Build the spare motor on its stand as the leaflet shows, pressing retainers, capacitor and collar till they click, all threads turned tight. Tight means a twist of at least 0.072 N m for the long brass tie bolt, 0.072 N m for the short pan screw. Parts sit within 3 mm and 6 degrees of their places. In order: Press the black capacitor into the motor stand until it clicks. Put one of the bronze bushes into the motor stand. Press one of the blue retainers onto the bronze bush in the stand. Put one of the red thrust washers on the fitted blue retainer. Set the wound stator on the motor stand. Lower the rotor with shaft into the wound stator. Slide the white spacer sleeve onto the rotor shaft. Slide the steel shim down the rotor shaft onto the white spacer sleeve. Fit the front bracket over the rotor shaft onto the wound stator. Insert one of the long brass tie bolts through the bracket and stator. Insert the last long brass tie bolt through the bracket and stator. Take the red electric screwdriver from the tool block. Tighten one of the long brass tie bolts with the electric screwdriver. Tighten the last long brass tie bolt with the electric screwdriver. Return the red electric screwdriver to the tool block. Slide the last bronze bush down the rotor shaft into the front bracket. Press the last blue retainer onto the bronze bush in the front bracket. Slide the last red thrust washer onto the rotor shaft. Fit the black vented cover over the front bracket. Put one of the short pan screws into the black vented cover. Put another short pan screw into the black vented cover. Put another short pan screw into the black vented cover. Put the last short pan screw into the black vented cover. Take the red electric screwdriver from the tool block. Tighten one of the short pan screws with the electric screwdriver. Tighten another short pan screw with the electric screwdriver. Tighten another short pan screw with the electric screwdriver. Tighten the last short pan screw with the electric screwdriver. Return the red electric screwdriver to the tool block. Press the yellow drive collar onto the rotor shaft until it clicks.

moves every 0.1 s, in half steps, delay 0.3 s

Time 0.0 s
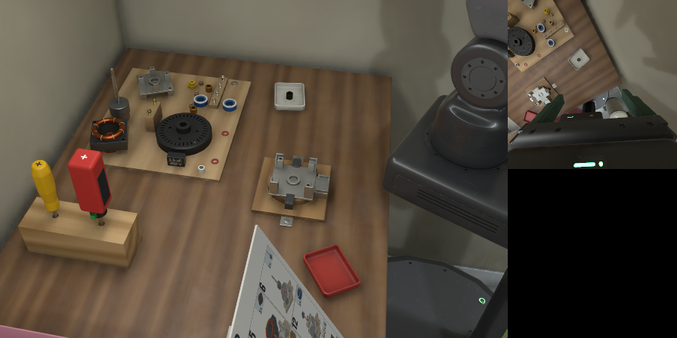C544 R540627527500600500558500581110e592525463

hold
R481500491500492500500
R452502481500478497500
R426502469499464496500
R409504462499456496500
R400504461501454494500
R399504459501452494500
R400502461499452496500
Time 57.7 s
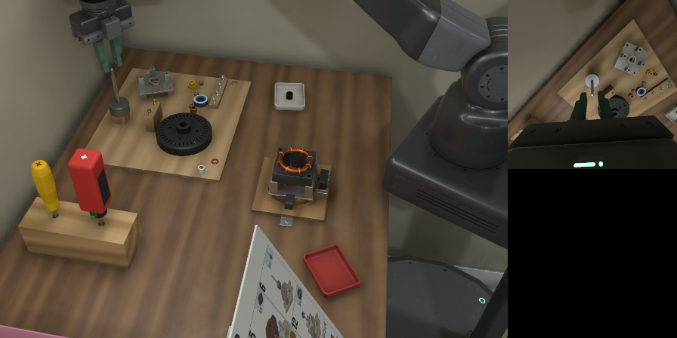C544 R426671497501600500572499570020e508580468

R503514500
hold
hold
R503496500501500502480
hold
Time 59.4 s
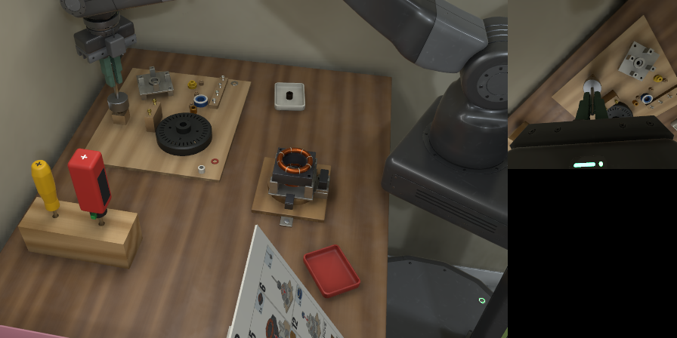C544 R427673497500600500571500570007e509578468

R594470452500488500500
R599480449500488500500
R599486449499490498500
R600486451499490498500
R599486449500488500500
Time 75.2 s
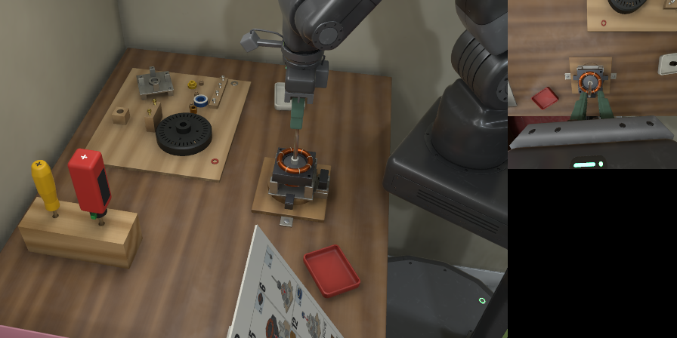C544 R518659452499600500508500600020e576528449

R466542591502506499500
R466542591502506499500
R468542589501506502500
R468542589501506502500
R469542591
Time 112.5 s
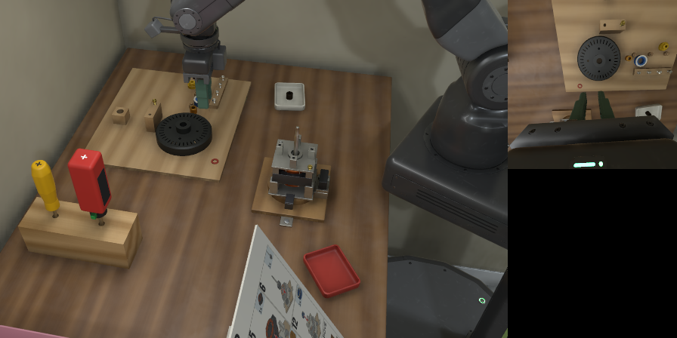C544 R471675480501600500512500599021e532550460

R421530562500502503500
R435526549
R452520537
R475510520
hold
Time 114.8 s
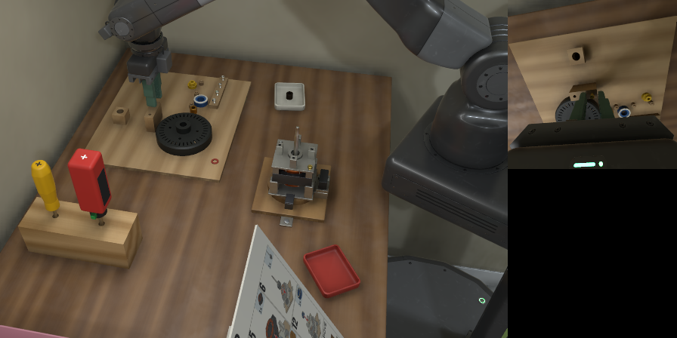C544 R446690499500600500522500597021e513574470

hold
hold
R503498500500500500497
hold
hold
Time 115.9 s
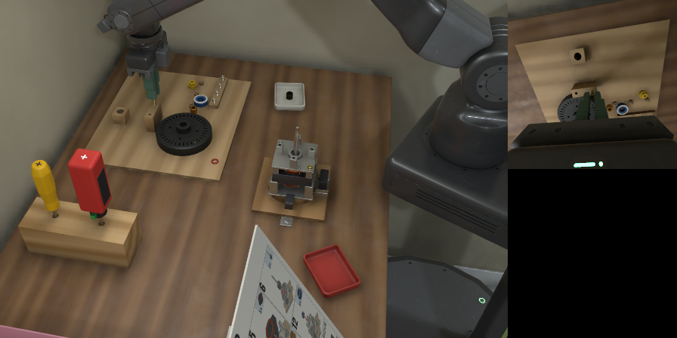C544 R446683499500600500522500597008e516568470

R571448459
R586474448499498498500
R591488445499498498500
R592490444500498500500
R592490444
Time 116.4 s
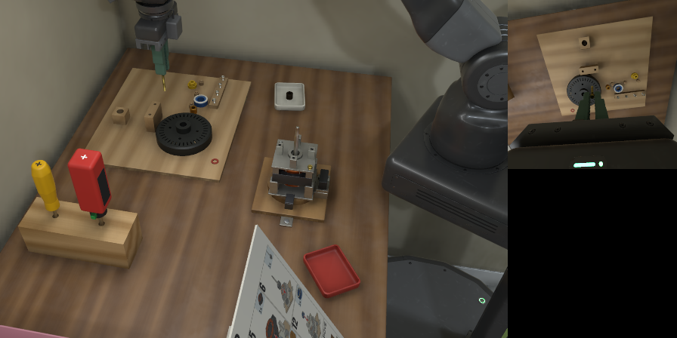C544 R458666492500600500521500598008e531552464

R594488445499498498500
R592488444
R592490444500498500500
R592490444
R592490446499498498500
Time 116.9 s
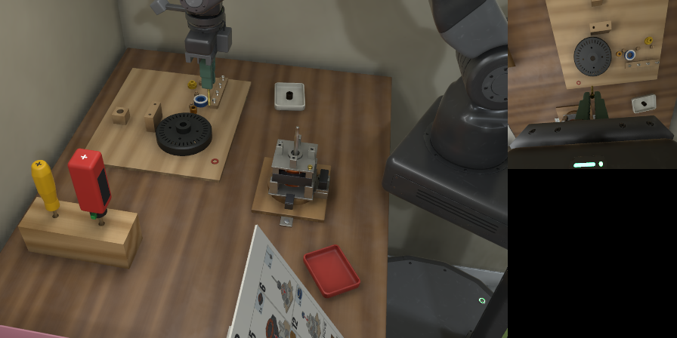C544 R483663476500600500520500598008e548539456

R590494448499496498500
R584500449
R560512464
R532522482
R510516493
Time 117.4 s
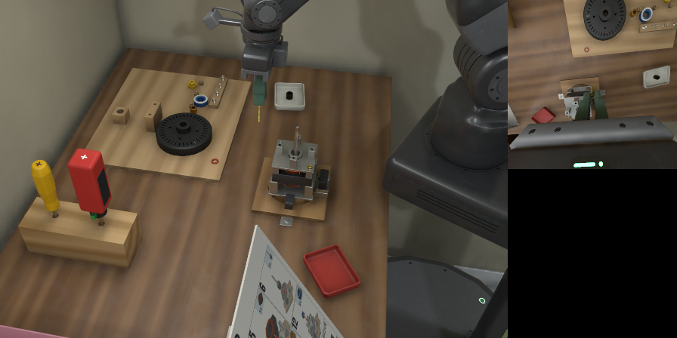C544 R507662461500600501517499599008e566531450

hold
hold
hold
R501500502
hold
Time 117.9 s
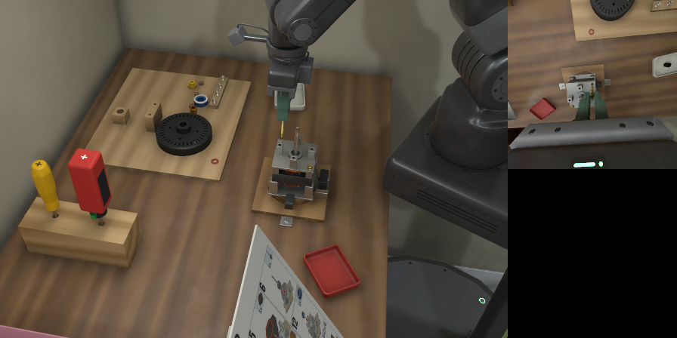C544 R513665457500600500517500599008e566531449

R501502502
hold
R501500502
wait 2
R501510502
R501518502
R503516500
R503510500
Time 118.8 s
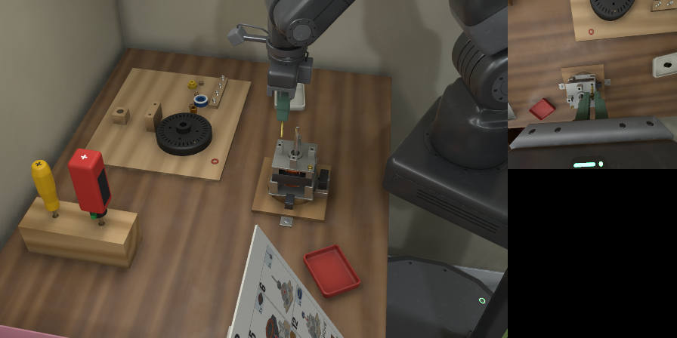C544 R513665457500600500517500599008e565531449

R501506502
R500506500
hold
hold
hold
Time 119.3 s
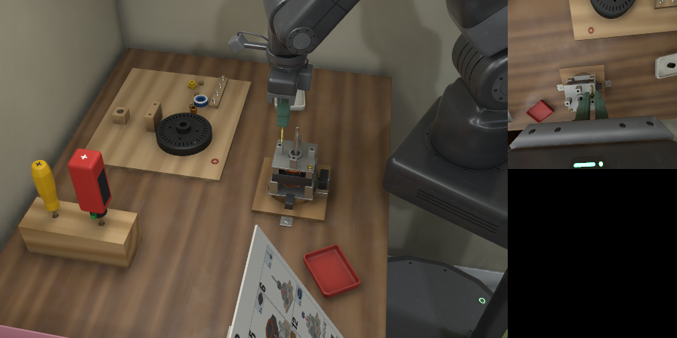C544 R513669457500600500517500599008e562532448

hold
hold
hold
R503498500
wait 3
R501514502
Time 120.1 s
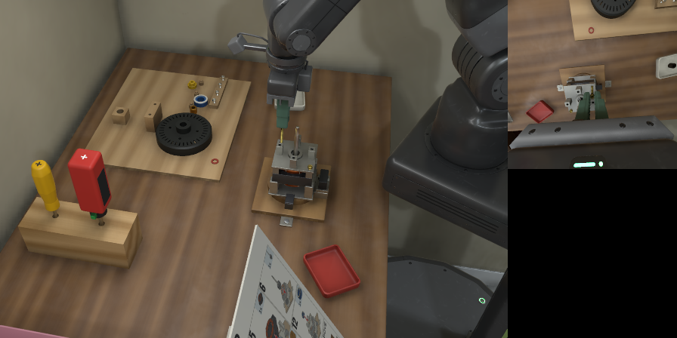C544 R514669457500600500517500599008e562532448

R501528502
R500538500
R502542499
R503530500
R503514500
R503506500
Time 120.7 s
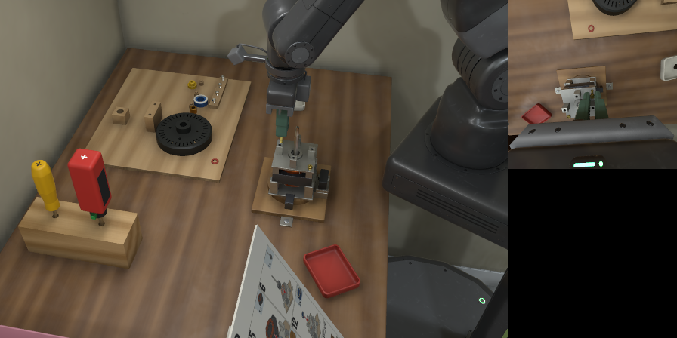C544 R513677457500600500517500599008e554536447

R501506502
R501504502
hold
hold
hold
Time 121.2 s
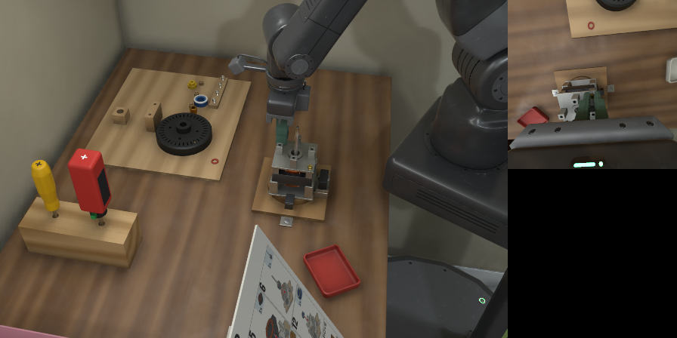C544 R513680457500600500517500599008e551538446

R501500502
R501502502500500500507
hold
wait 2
R502494499
R495468496
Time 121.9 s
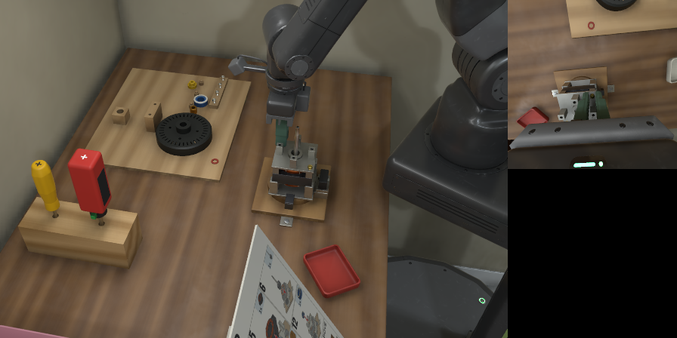C544 R513681457500600500517500599015e550538446

R482440488498500501540
R457434474498500501540
R429440455501498502528
R417454446
R413462447
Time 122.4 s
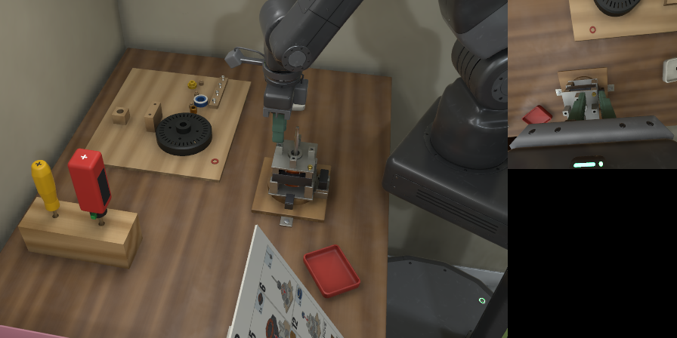C544 R510672455500600500517500598047e558534447

R411464448
R413464447
R413464447
R413464447
R413464447
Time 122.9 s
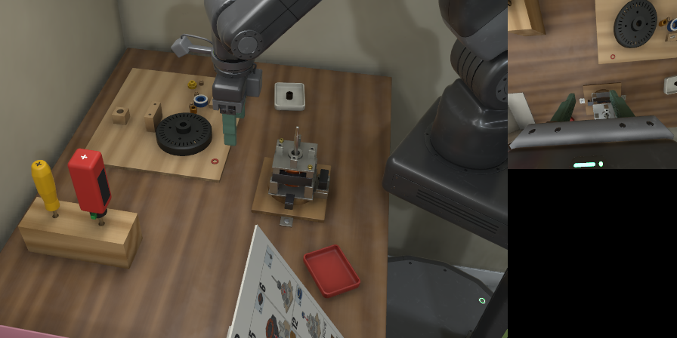C544 R487660441500600501516499599064e552538441

R413464447
R413464447498498501500
R413464447
R413464447
R417466449
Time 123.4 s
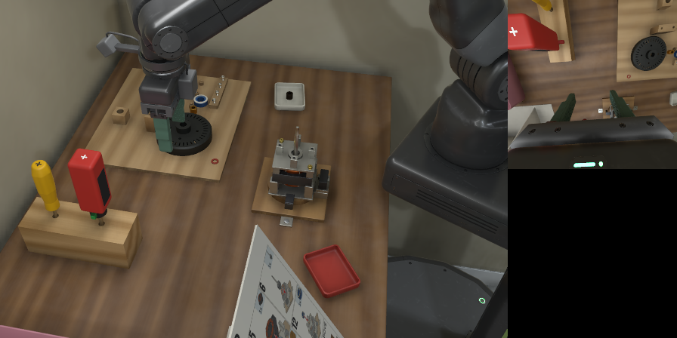C544 R462651426500600501516499599064e540546434

R430476457
R448486468
R473494483
hold
hold
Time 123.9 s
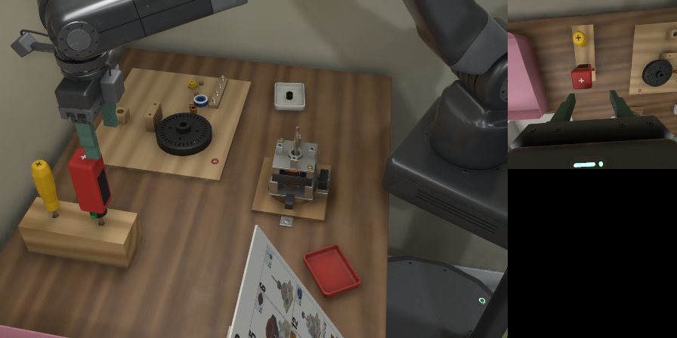C544 R440643412500600500516500599064e527560427

hold
R496524498500504500500
R489550495500506500500
R490568497
R497572500
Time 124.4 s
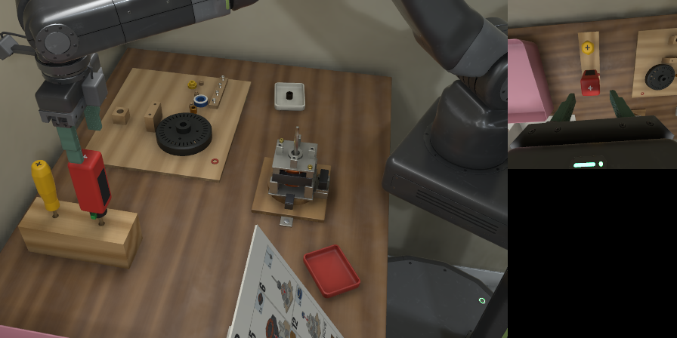C544 R437643411500600500516500599064e525562426

R503572500
R503566500
R503548500
R503528500
R506510501
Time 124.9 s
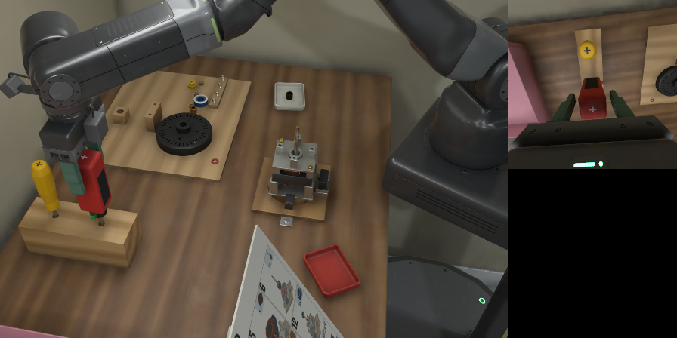C544 R435662410500600500518500598064e520569424

R504502499
hold
R501498502500502500469
hold
hold
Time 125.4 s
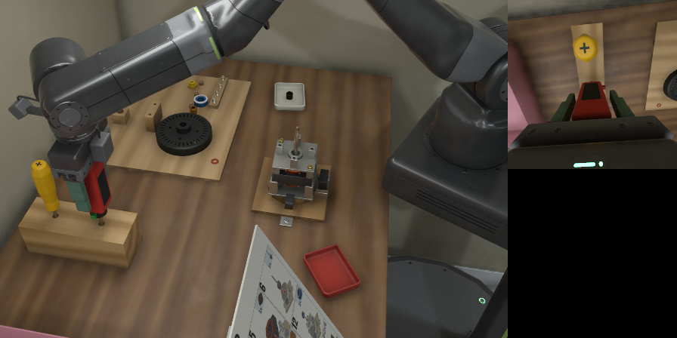C544 R435668410500600500518500598064e519570424

hold
hold
hold
R503492500
R503470500
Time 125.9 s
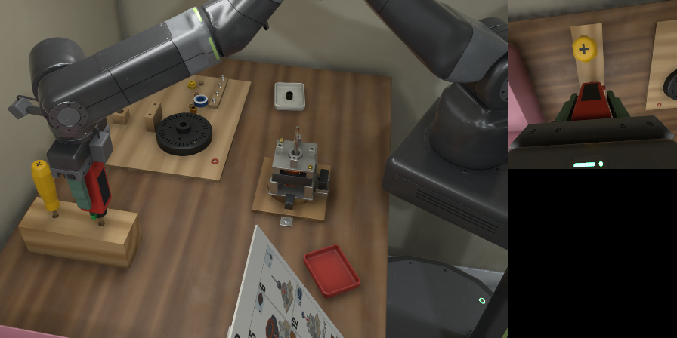C544 R435668410500600500519500598042e519571424

R503442500
R506424501
R504420499
R506412501
R515410504
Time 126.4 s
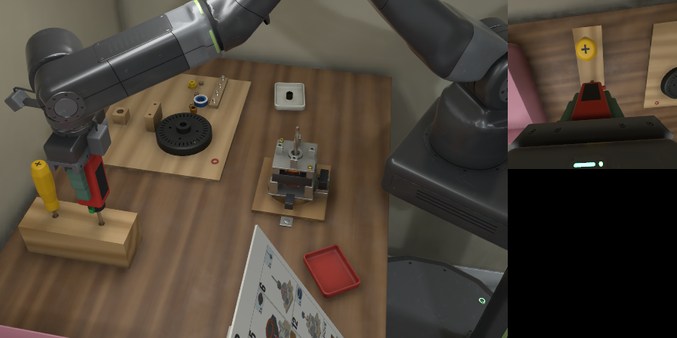C544 R435661410500600500519500598042e521567425

R543422516
R574444524
R593466530
R601486531
R604496531
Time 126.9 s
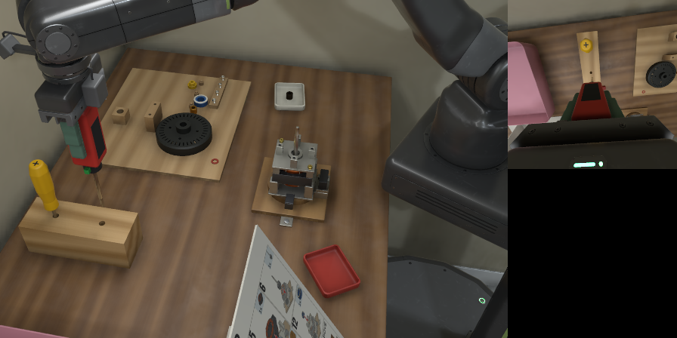C544 R442640412500600500519500598042e532554429

R604494531
R603494534
R603494534
R602494533
R604494531
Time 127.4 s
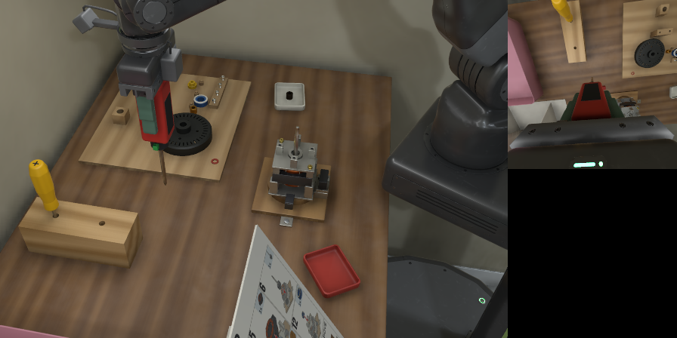C544 R469637421500600500519500598042e554537436

R604496531
R602496533
R602496533
R602496533
R601498534
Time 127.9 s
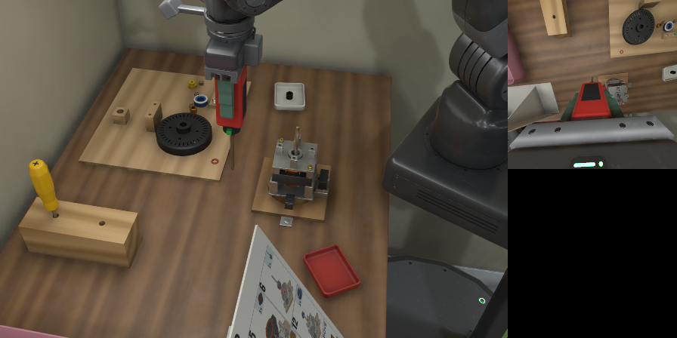C544 R497637430500600500519500598042e577528444

R594504531
R568514523
R537522513
R513516505
hold
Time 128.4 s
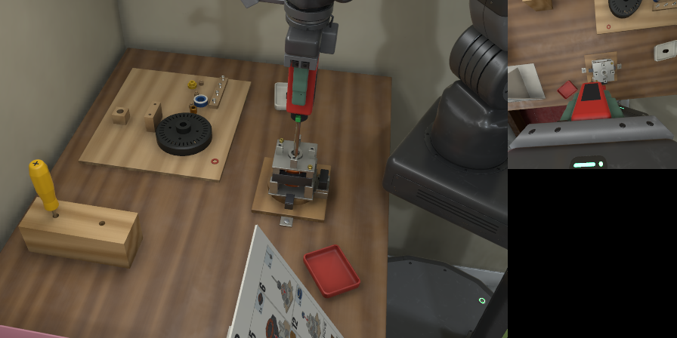C544 R523638438499600500519500598042e598525452

R501498502
hold
R501500502
R500508500
R500516500
R500516500
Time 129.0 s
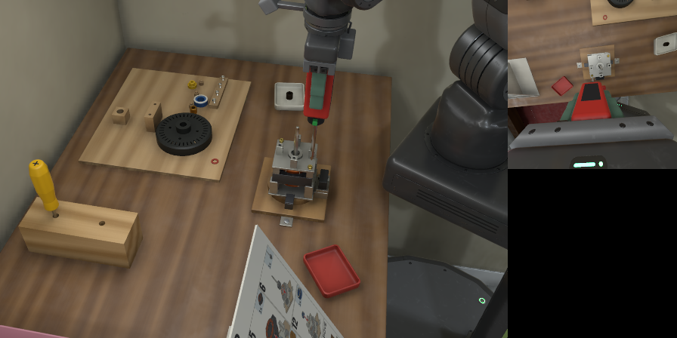C544 R526641439500600500519500598042e598525452

R501512502
R501510502
R501510502
R503510500
R503512500
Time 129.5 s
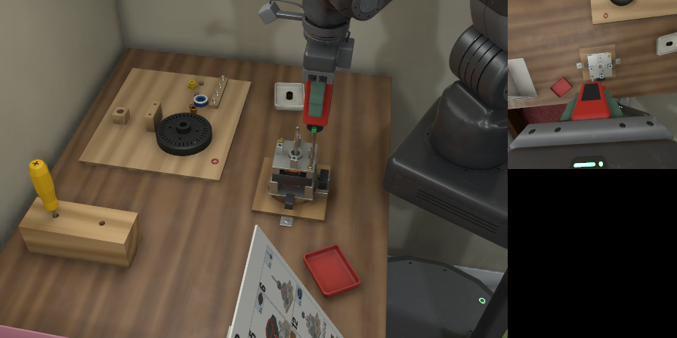C544 R526645439500600500519500598042e594525451

R501514502
hold
hold
hold
hold
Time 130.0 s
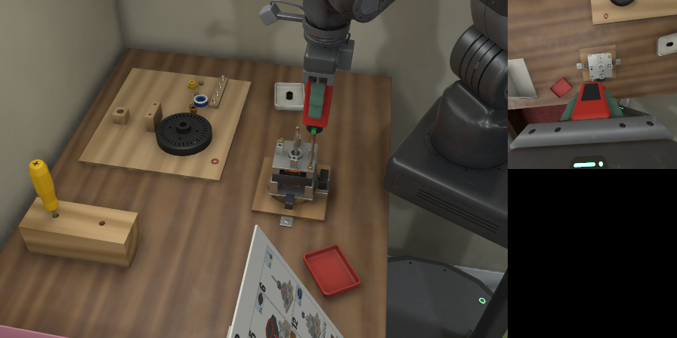C544 R526645439500600500519500598042e594525451

R503514500
hold
R501514502
R501514502
hold
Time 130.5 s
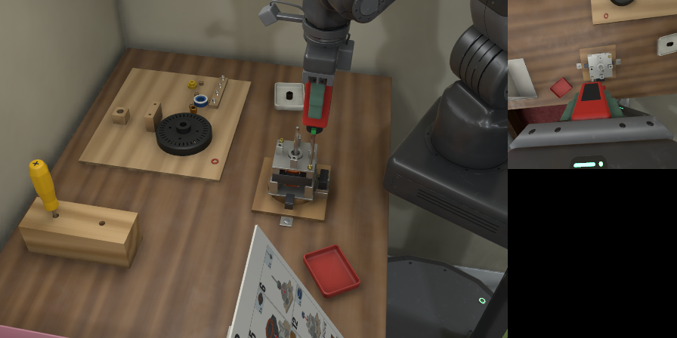C544 R526645439499600500519500598042e594525451

hold
R501514502
hold
R501514502
hold
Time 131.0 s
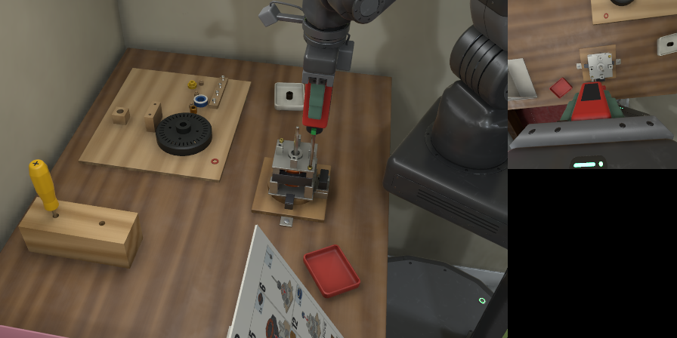C544 R526646439500600500519500598042e594525451

hold
hold
hold
hold
hold
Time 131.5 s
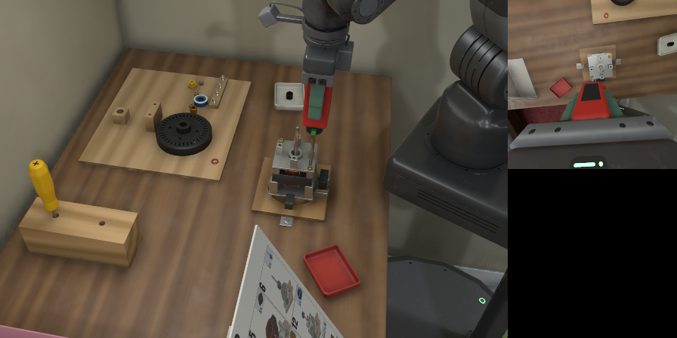C544 R526646439500600500519500598042e593525451

hold
hold
hold
hold
hold
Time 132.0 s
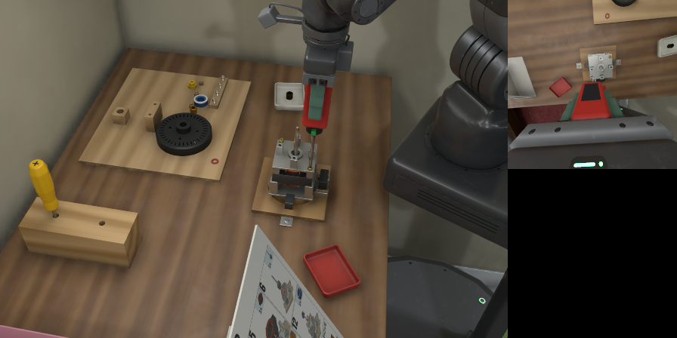C544 R526646439500600500517500599042e593525451

R503490500
R502470506
R502452523
R498438546
R487448568503502500500
R471486573
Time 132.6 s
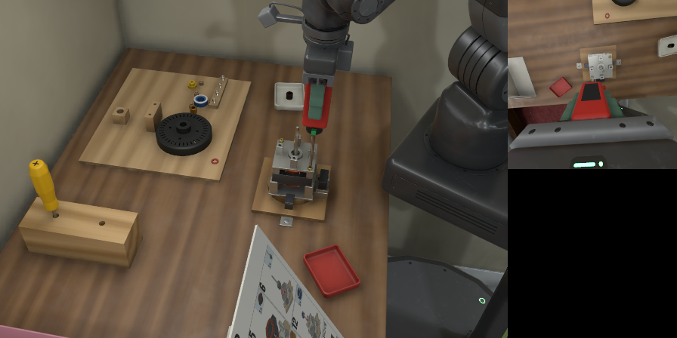C544 R526644440500600499518501598042e596525452

R449502559
R440508540
R456520521
R481530508
R496526501
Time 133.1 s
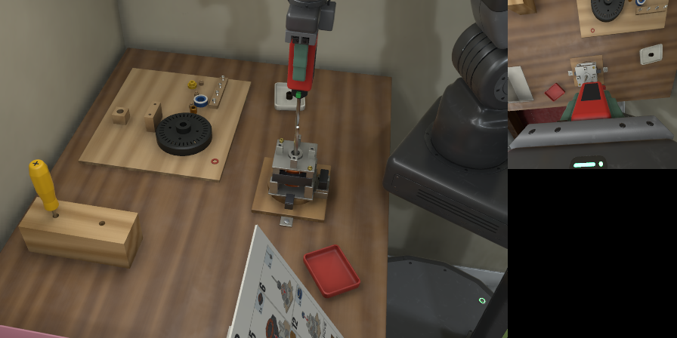C544 R516639456500600499519501598042e591525452

R500516500
R501512502
R501510502
R503510500
R503514500
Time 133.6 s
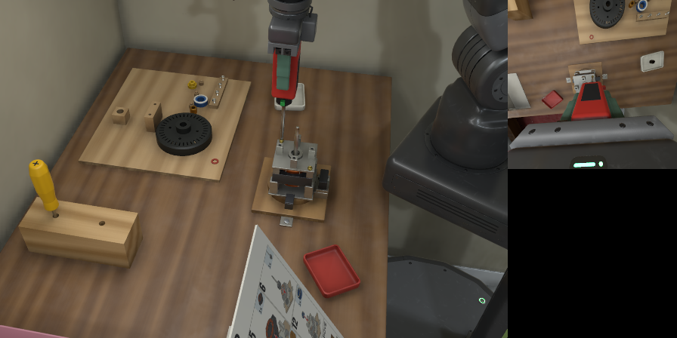C544 R513645457500600500518500598042e584526451

hold
hold
R500516500
hold
hold
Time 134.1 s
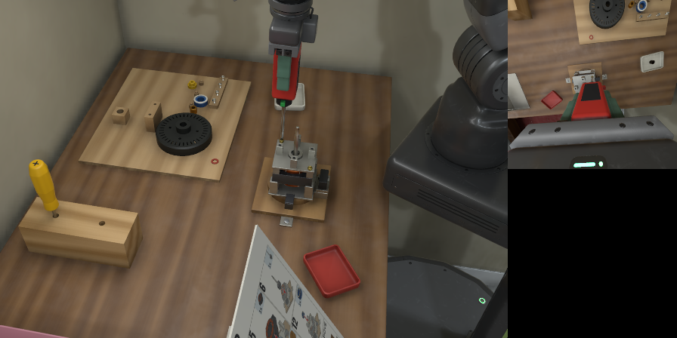C544 R514645457499600500518500598042e584526451

R503516500
hold
hold
hold
hold
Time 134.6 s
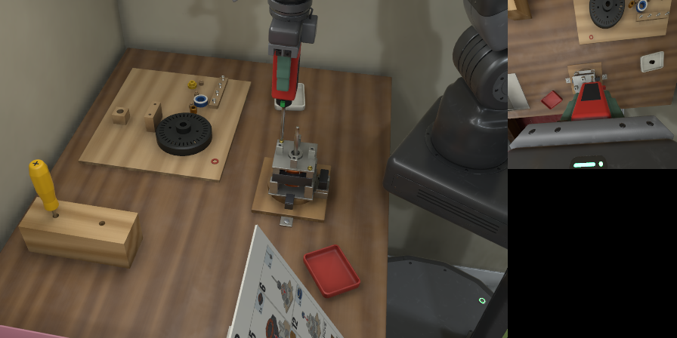C544 R513645457499600500518500598042e583526451

hold
hold
R501516502
hold
hold
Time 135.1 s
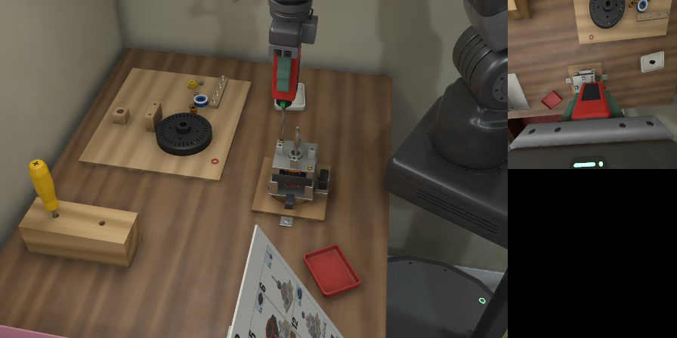C544 R513645457499600500518500598042e583526451

hold
hold
hold
hold
hold
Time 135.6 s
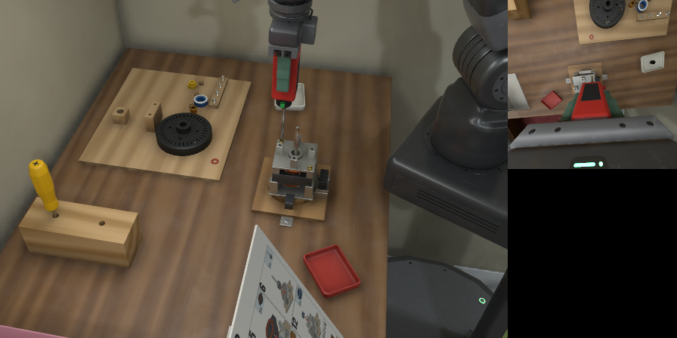C544 R513646457499600500518500598042e583526451

hold
hold
hold
hold
hold
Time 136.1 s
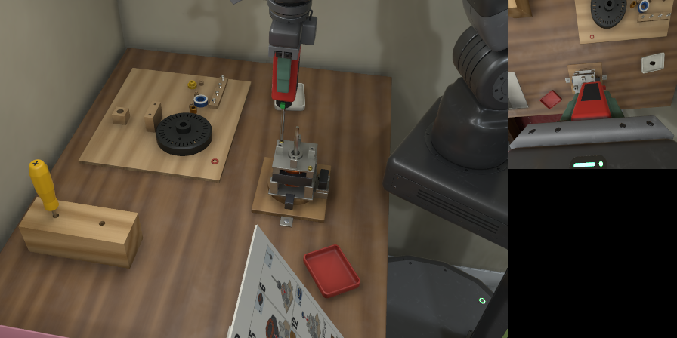C544 R513646457500600500516500599042e583526451

R503490500
R499468498
R485448489
R464432477
R518516504500498500500
hold
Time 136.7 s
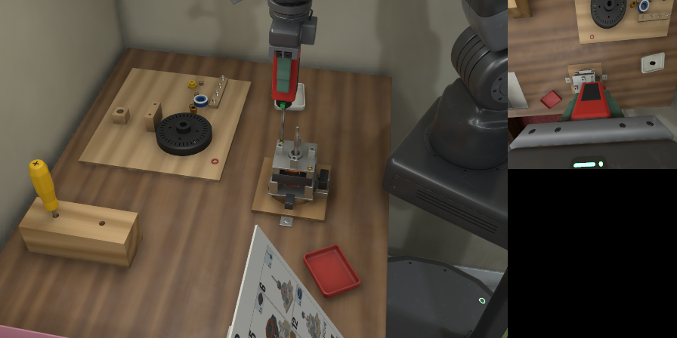C544 R513646457500600500517500599042e584526451

R518524512
R507508503500500500500
hold
hold
R502496503
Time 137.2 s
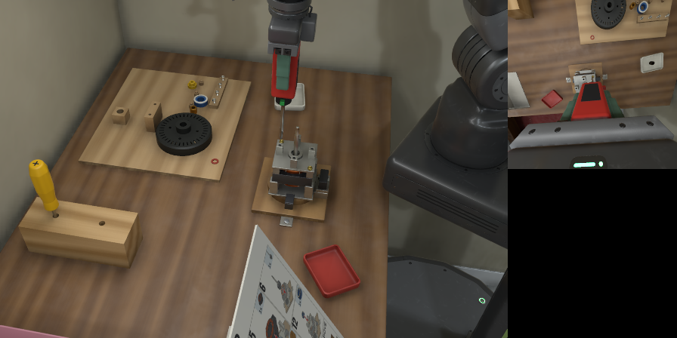C544 R513645456500600500517500599042e584526451

R502498503
R502502503
R503508500
R503512500
R504514502
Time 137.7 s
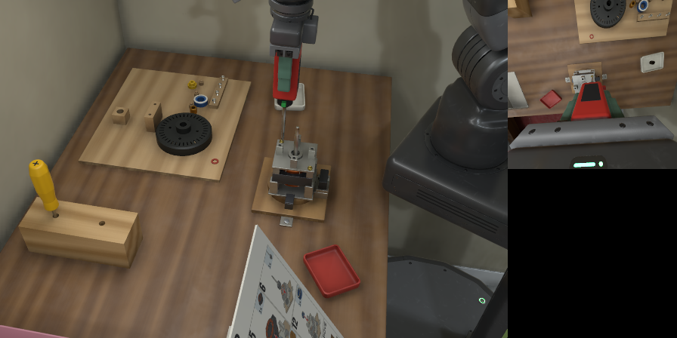C544 R514646457500600500517500599042e584526451

R504516502
R503520500
hold
hold
hold
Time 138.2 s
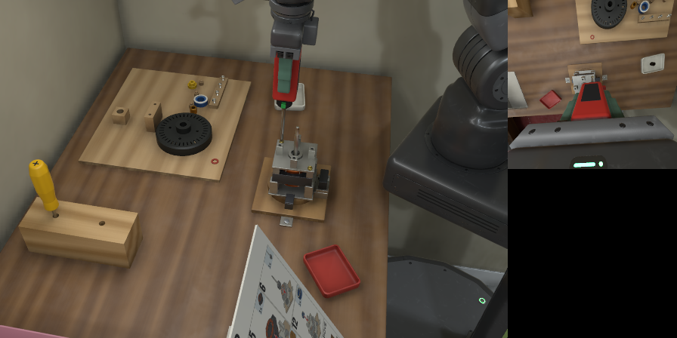C544 R514646457499600500515500599042e583526451

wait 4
R504514502500502497500
R504508502
R504502502
R504496502
R504486502
